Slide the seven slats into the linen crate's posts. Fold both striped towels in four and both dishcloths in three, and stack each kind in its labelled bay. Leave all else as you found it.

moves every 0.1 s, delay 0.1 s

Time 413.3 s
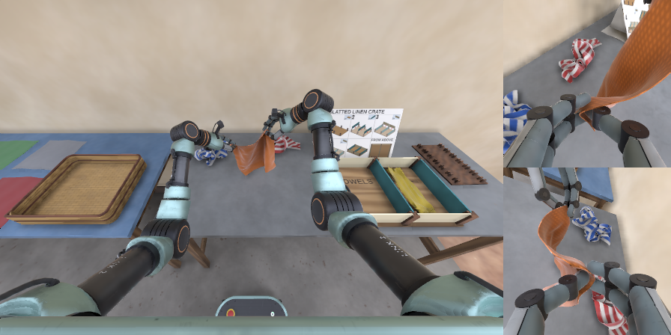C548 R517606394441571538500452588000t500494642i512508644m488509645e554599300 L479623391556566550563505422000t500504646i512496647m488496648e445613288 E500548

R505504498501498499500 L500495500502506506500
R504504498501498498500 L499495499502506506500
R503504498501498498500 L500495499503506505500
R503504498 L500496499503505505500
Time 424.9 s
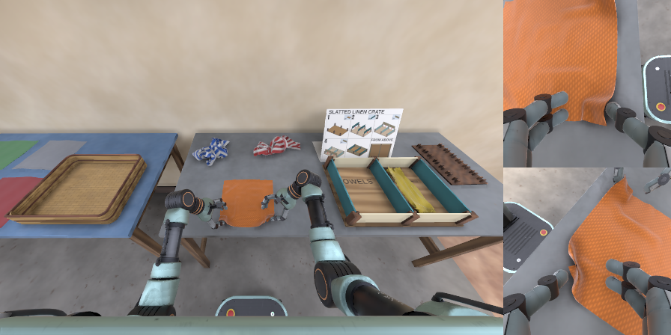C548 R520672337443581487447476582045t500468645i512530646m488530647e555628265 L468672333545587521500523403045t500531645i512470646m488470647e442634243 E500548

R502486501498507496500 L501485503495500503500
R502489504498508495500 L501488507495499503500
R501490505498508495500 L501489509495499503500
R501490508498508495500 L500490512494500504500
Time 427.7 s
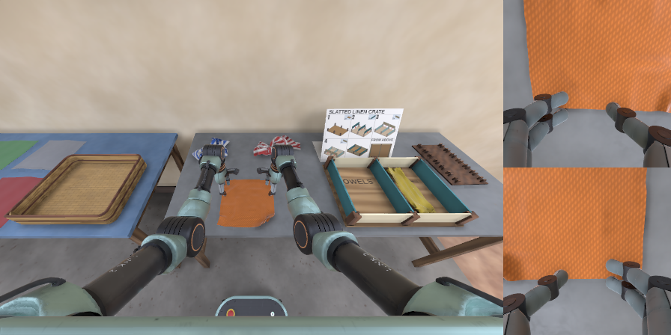C548 R522671368487599500500500600045t500468645i512530646m488530647e542609290 L468671368506600500500500400045t500531645i512470646m488470647e455611288 E500548

hold
hold
R500505498501500499500 L500505499501500501500
R500510497502500498500 L500511499502500503500
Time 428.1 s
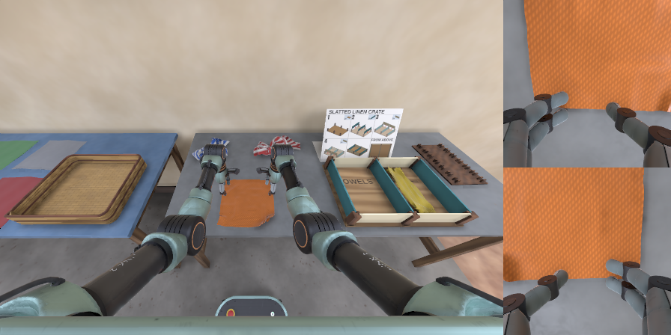C548 R522671369488599501501500600045t500468645i512530646m488530647e542609290 L468671368505600500500500400045t500531645i512470646m488470647e456610289 E500548

R500513497502500497500 L500514499502500503500
R500513499502500497500 L500513499501500503500
R500513499 L500513499
R500513499 L500513500
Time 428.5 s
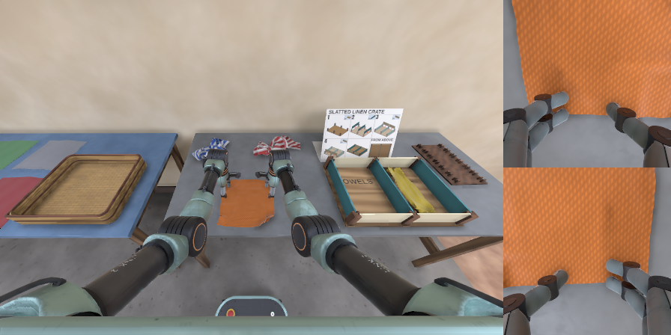C548 R522677368492600503500497600045t500468645i512530646m488530647e541610289 L468677368501600502500502400045t500531645i512470646m488470647e457611289 E500548

L500508500
R500502499
hold
L500500499
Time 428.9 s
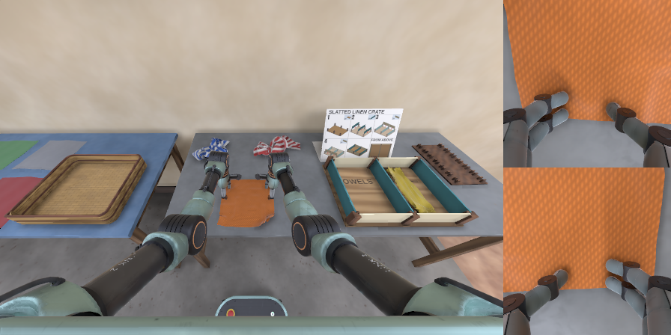C548 R522680368492600503500497600045t500469645i512530646m488530646e541609289 L468680369501600502500502400045t500531645i512470646m488470647e457610290 E500548

hold
Rt500500501
Rt500503500i500496500m500497500 Lt500496500i500504500m500504500
Rt500511500i500489500m500489500 Lt500488500i500511500m500512500
R500501500t500512500i500489500m500489500 L500500500i500511500
R500501501501500500500t500507498i500496499m500495499 Lt500489497i500508498m500509498
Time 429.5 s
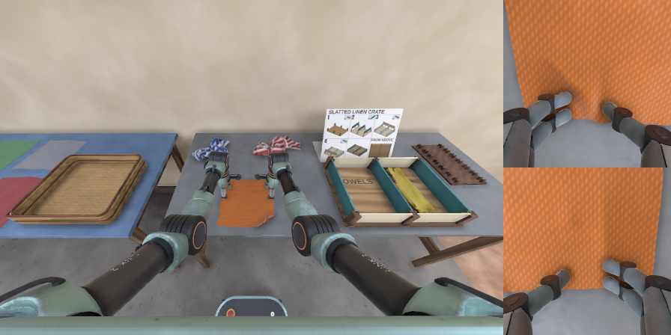C548 R522680368492600503500497600033t500474645i512524646m488524646e541609289 L468680368501600502500502400032t500524645i512476646m488476647e457610290 E500548

Rt500518494i500487496m500486496 L500501501501500500500t500478491i500517494m500517494
Rt500527487i500479492m500479492 L500500501t500474487i500521492m500521491
Rt500525488i500479492m500479492 Lt500483492i500515495m500515495
R500499500501500500500t500513494i500487496m500487496 Lt500494499i500507499m500507499
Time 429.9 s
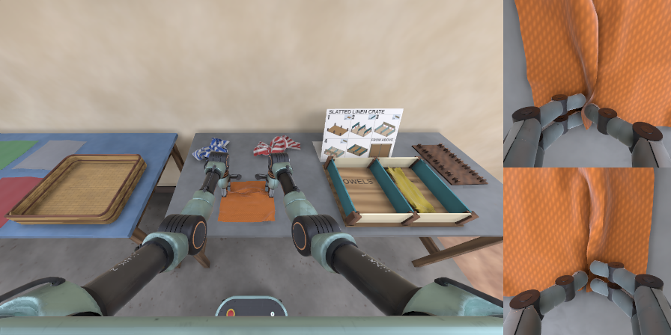C548 R522680369492600504500496600000t500496638i512508642m488508642e541609289 L468680369501600502500502400000t500505639i512491642m488491642e457610289 E500548

Rt500502502i500496501m500494500 L500499500501500500500t500500502i500502501m500503501
R501499500501500500500t500497504i500502503m500498501 Lt500502503i500500502m500501501
Rt500495504i500503502m500500501 Lt500503503i500499502m500500501
Rt500495504i500503502m500501501 Lt500503502i500499501
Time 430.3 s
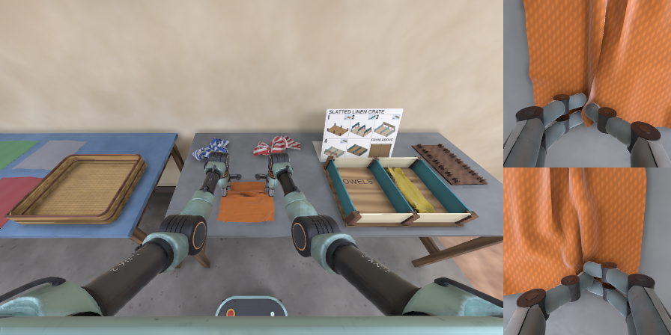C548 R522680369492600505500495600000t500498639i512505643m488506643e541610289 L468680369501600503500503400000t500507642i512491644m488491644e457610289 E500548

Rt500495504i500503502m500503502 Lt500503502i500499501m500499501
Rt500495503i500503502m500503502
Lt500502501i500498501m500499501
Rt500497501 Lt500502501m500499501
Rt500498501i500501501m500502501
Ri500501501
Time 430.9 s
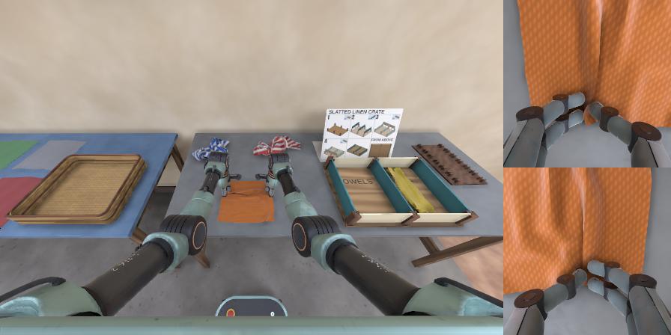C548 R523680369492600505500495600002t500491644i512510646m488508645e541610289 L468680369501600503500503400005t500511645i512489646m488490646e457610289 E500548

Rt500498501
Ri500501500m500502501
Rt500498501 Lm500499500
R500498499 Lt500501501
R500493499
R500490499
R500488499t500495501i500504501m500505501
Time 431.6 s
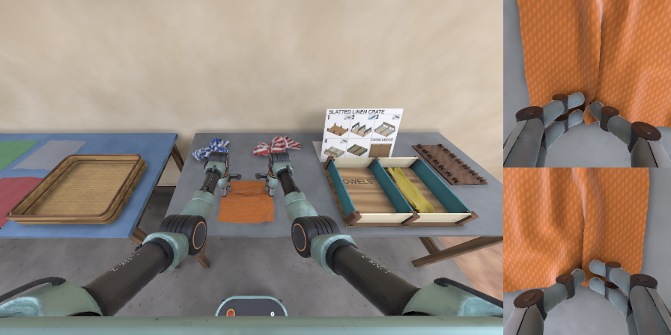C548 R523678369492600505500495600004t500489645i512511646m488510646e541610288 L468680369501600503500503400006t500512645i512489646m488489646e457610289 E500548

R500491499t500492501i500508501m500509501
hold
Rm500505500
Rt500498500
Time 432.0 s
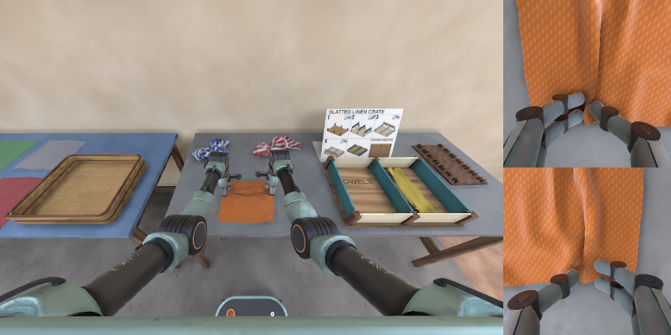C548 R523675369492600505500495600017t500482646i512516647m488517647e541610288 L468680369501600503500503400006t500512645i512489646m488489646e457610289 E500548

hold
R499499499t500493500i500507500m500507500
R499499497499500500500t500487500i500513500m500513500
R499499497
R499499498
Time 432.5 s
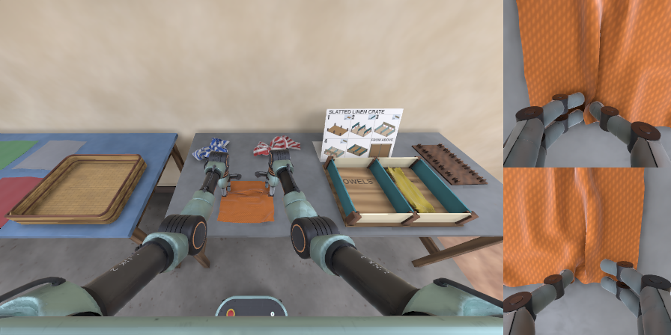C548 R522675368492600504500496600037t500472646i512526647m488526647e540610288 L468680369501600503500503400006t500512645i512489646m488489646e457610289 E500548

hold
hold
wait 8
R500504499499500500500
R501509499
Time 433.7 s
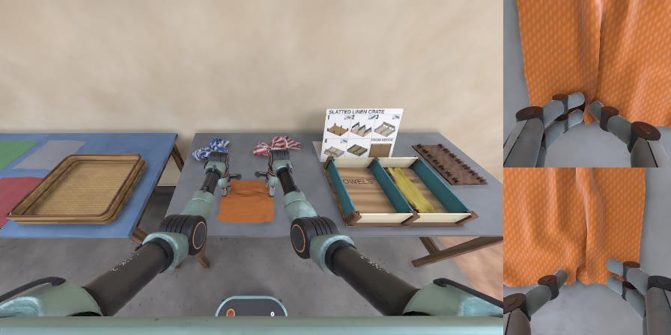C548 R522675368492600504500496600046t500468646i512531647m488531647e540610288 L468680369501600503500503400006t500512645i512489646m488489646e457610289 E500548

R501511499
R500509499
R500505499
hold
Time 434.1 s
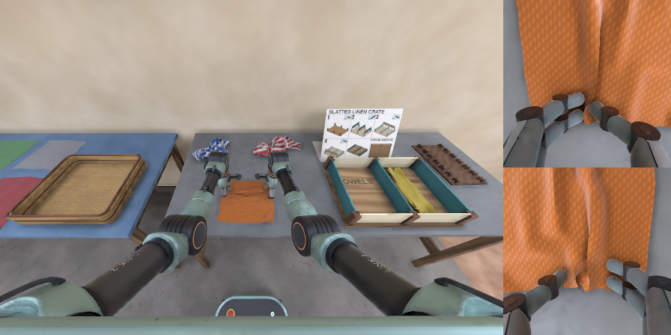C548 R522679368492600503500497600047t500468646i512531647m488531647e541609289 L468680369501600503500503400006t500512645i512489646m488489646e457610289 E500548

hold
hold
Rt500509500i500491500m500491500
R500502500t500512500i500487500m500488500
Rt500509500i500492500m500492500
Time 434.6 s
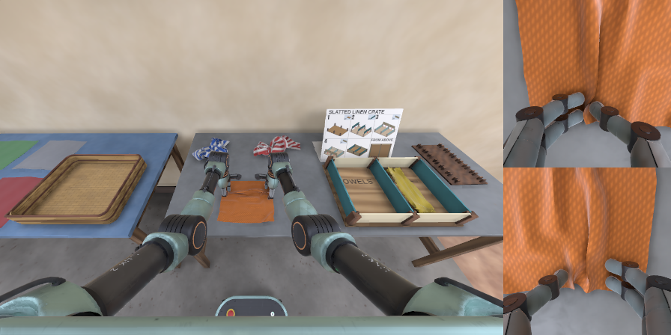C548 R522679368492600503500497600040t500471646i512527647m488528647e541609289 L468680369501600503500503400006t500511645i512489646m488489646e457610290 E500548

Rt500513496i500490497m500490497
R501502499501500500500t500523490i500482493m500482494
Rt500527487i500478491m500478492
Rt500517492i500485494m500485495
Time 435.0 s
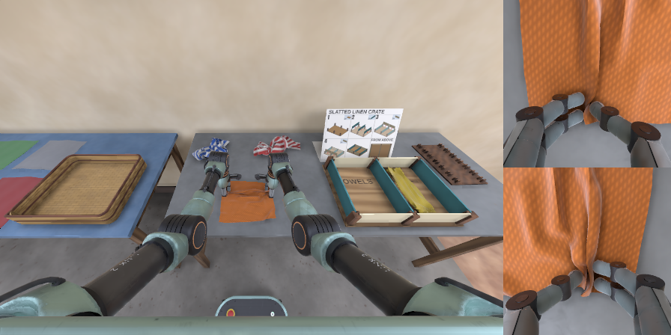C548 R522680368492600504500496600003t500491640i512511643m488511643e541609289 L468680369501600503500503400006t500512645i512489646m488489646e457610289 E500548

R500499500501500500500t500508498i500492498m500493498
Rt500502501i500497500m500497500
R500499500501500500500t500499502i500499501m500499501
R500500500501500500500t500498502i500499501m500500501
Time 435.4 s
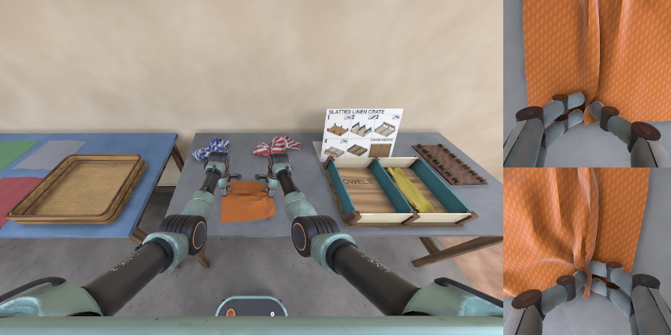C548 R522680369492600504500496600001t500492641i512510644m488510644e541610289 L468680369501600503500503400006t500512645i512489646m488489646e457610289 E500548

R500500500502500500500t500497502i500500501m500501501
Rt500497502
Rt500497502i500501501m500502502
Rm500502502
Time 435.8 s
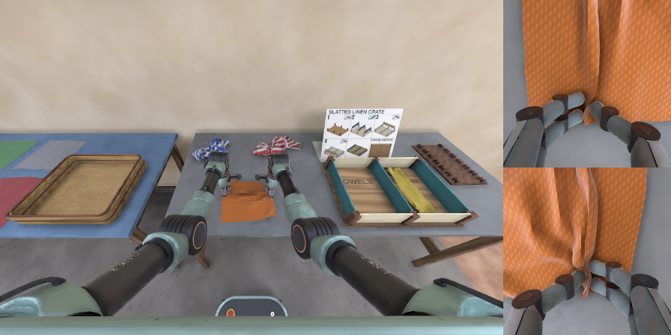C548 R522680369492599506500494600004t500489643i512511646m488510645e541611288 L468680369501600503500503400006t500512645i512489646m488489646e457610289 E500548

Rt500497502
Rm500502501
Rt500500501i500498499m500500501 Lt500498499i500501500m500502500
Rt500509496i500491497m500493497 Lt500489495i500508497m500508497
Rt500519490i500484493m500485493 L500501500t500480489i500516493m500516493
Rt500524485i500480490m500480490 Lt500475485i500521490m500520490
Ri500480490
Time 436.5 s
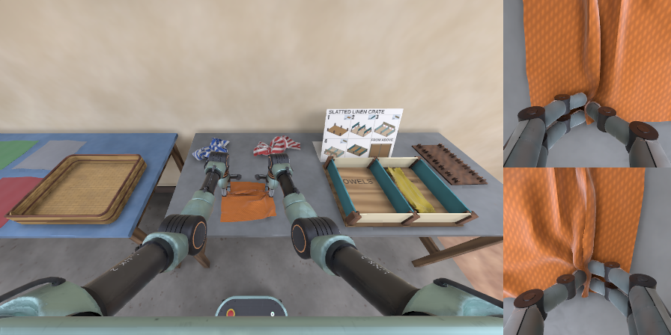C548 R522680369492599506500494600000t500491643i512508645m488509645e541611288 L468680369501600503500503400000t500507643i512492645m488492645e457610289 E500548

Lm500518491
L499500499m500518491
hold
hold
hold
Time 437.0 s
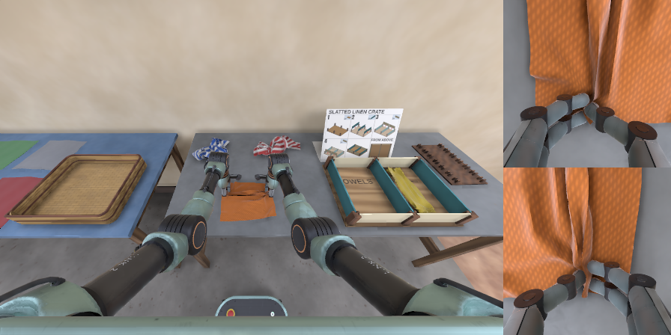C548 R522680369492599506500494600000t500491643i512508645m488508644e541611288 L468680369501600503500503400000t500506643i512494644m488494644e456610289 E500548

R500498499499500501500 L500497499
R500495499498500502500 L500494499499500499500
R501491500496500503500 L500490499498500498500
R501487500495500505500 L499486499498500497500m500518491
R501483500497499506500 L499483499499500496500
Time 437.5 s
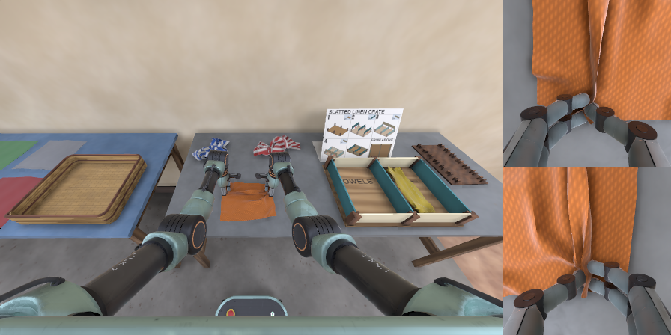C548 R522679369490599504501496600000t500491643i512508645m488508645e542609289 L468679369502600502500502400000t500505643i512494644m488494644e456610290 E500548

R501482498499499506500 L500483499500500496500
R501480496500500506500 L500481497501500495500
R500481496501500506500 L499480496501500495500
R500484497501500505500 L499484496501500496500
